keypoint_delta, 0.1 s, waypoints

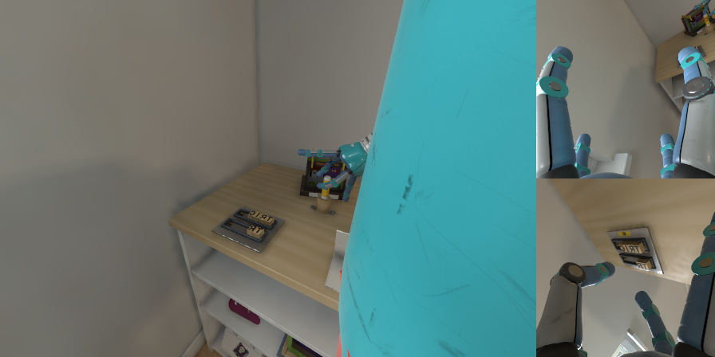R 141 208 443, -69 68 26, -19 18 -97, 35, tips 0 -24 123, 95 0 110, 0 24 123, -94 0 110. L -436 -34 -169, 17 7 98, 98 -11 -16, 126, tips 0 73 123, 73 0 123, 0 -73 123, -73 0 123. Base. Head -59 25. Camera 376, 0 42 91, 100 0 0

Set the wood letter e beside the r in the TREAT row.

R557503475498468532497493530t500500500i502500498m500501501r497500497 L500500500499500500499500500 B500500500 E502501
